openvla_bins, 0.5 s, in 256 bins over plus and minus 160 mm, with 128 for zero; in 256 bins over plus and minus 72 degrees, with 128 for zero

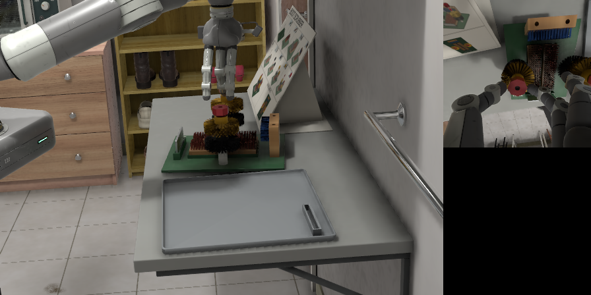R 10 -171 1948, 5 94 35, -20 35 -91, 41, tips 0 -33 175, 30 95 175, 0 31 178, -30 96 176. Camera 690, -5 -94 -35

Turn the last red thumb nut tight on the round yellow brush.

129 128 127 123 41 96 79 128 128 128 128 146 116 128 128 128 128 146 116
